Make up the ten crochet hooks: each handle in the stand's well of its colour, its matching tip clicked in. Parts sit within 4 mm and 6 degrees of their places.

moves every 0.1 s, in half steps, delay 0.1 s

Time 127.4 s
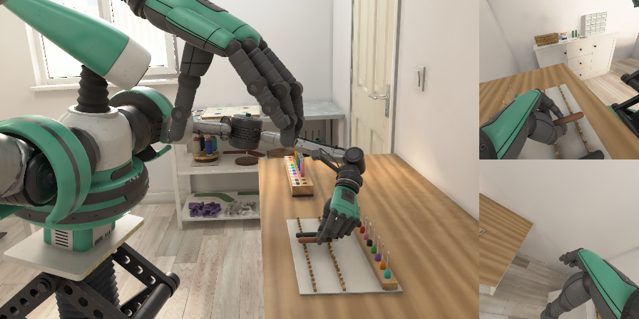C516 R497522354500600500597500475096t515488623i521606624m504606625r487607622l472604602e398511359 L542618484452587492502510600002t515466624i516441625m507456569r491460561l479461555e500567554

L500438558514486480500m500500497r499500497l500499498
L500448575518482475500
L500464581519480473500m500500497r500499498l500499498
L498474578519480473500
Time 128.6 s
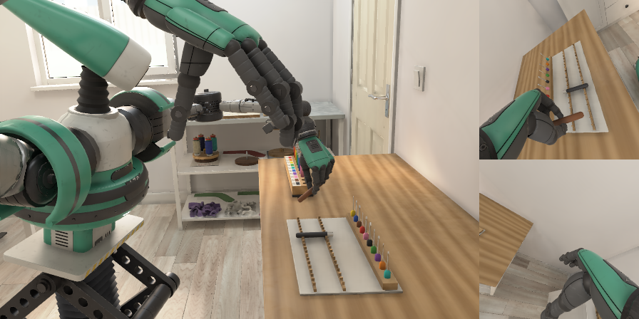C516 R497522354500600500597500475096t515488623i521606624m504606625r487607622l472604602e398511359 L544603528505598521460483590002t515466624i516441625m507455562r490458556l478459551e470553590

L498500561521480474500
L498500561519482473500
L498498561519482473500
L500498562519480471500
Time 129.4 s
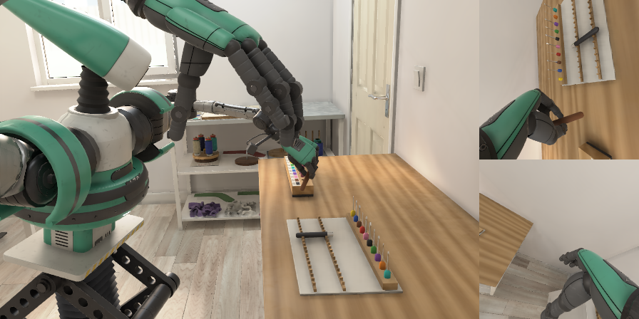C516 R497522354500600500597500475096t515488623i521606624m504606625r487607622l472604602e398511359 L545602555531580551429483569002t515466624i516441625m507455562r490458556l478459551e449551599

L503500572519480471500
L502500575519480471500
L502502582521482474500
L504500587521482474500
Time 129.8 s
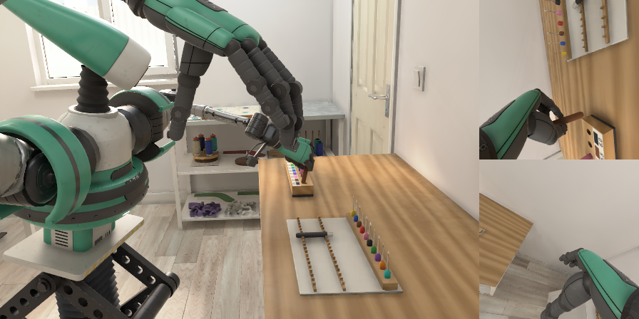C516 R497522354500600500597499475096t515488623i521606624m504606625r487607622l472604602e398511359 L545602572537565567417490555002t515466624i516441625m507455562r490458556l478459551e441551600

L504504587518482475500
L504508576514486480500e480504501
L502512556509492486500e487510500
L503514533e494508500
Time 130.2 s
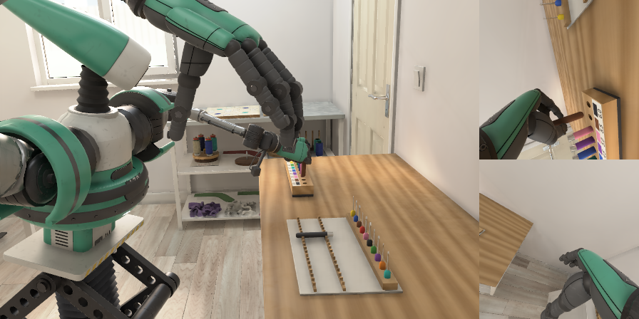C516 R497522354500600500597500475096t515488623i521606624m504606625r487607622l472604602e398511359 L546602589538550577411499545002t515466624i516441625m507455562r490458556l478459551e435551600

L501516515e500502500
L500510504t502491498i501508498r499499499
L500508500
hold
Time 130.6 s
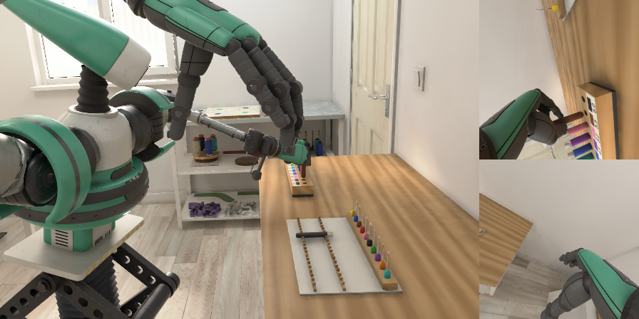C516 R497521354500600500597499475096t515488623i521606624m504606625r487607622l472604602e397511359 L547605592539549578410499545002t516465624i516441625m507455562r490457556l478459551e435552600

hold
hold
L498500499501498498500
L498502499
L501508498
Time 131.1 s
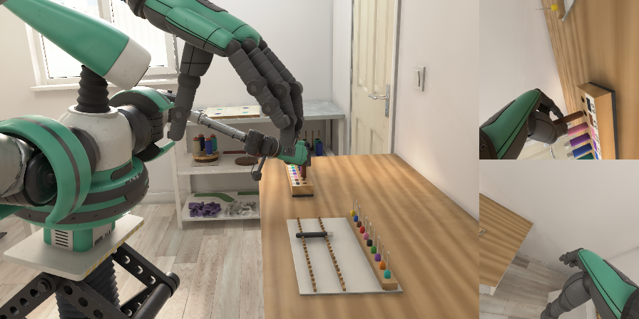C516 R497522354500600500597500475096t515488623i521606624m504606625r487607622l472604602e398511359 L547605592538549579410500544002t516465624i516441626m507455562r490457556l478459551e435552600

L500516500
L500524500
L500528500
L501530498
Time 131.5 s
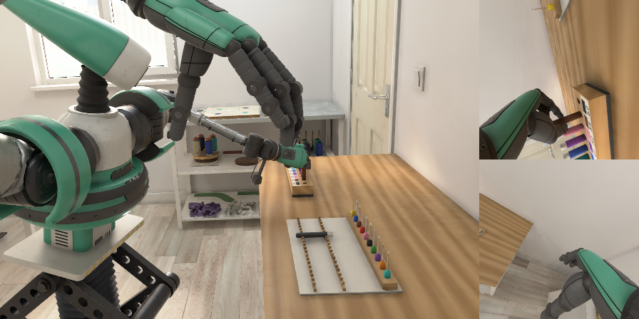C516 R497522354500600500597500475096t515488623i521606624m504606625r487607622l472604602e398511359 L546609592538548579410500544002t516465624i516441626m507455562r490457556l478459551e436552600

L498528499
L500516500
L500506500
hold
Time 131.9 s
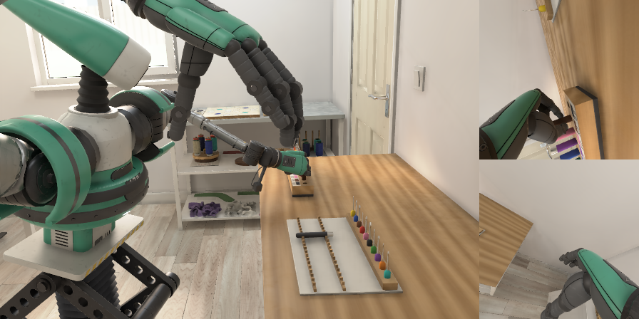C516 R497522354500600500597500475096t515488623i521606624m504606625r487607622l472604602e398511359 L547614592538548579410500544002t516465624i516441626m507455562r490457556l478459551e439553600

hold
Lt500496499i500505499
Lt500501500i500501500
Li500499500
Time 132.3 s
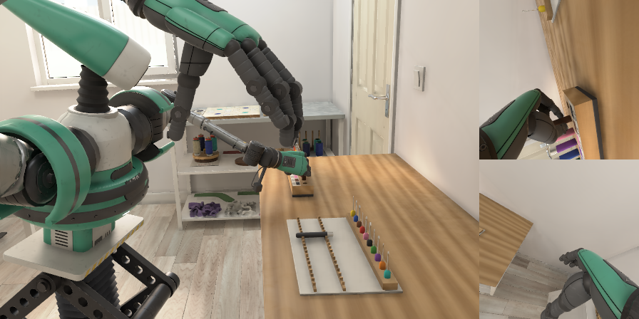C516 R497522354500600500597499475096t515488623i521606624m504606625r487607622l472604602e398511359 L546614592538548579410500544002t516465624i516441626m507455562r490457556l478459551e439553600

Lt500501500i500498500
Lt501502500i500498500
Lt501503500i500497500
hold
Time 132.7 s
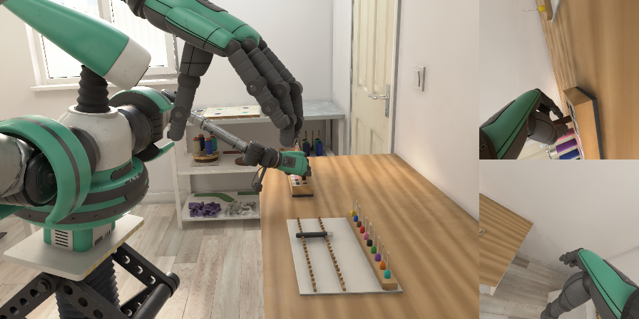C516 R497522354500600500597500475096t515488623i521606624m504606625r487607622l472604602e398511359 L547614592538548579410500544005t515467625i516439626m507455562r490457556l478459551e439553600

Lt500501500m500501505r500502504l500500503
Lt499500500m500501504r500501503l500501503
Lt499500500m500501508r500502507l501502506
L498496495m500500504r500501504l500501504
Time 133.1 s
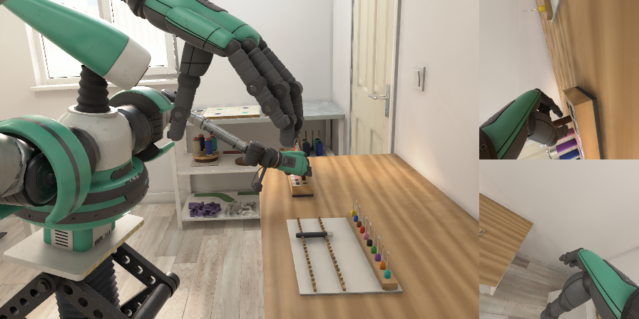C516 R497522354500600500597500475096t515488623i521606624m504606625r487607622l472604602e398511359 L547614592538548579410500544008t516470625i516436626m507456566r490459558l478459553e439553600

L492490486l500500503
L486482469m499500502r500500502l500500502
L478472451499500502500
L477468436495506509500m500500502r500500502
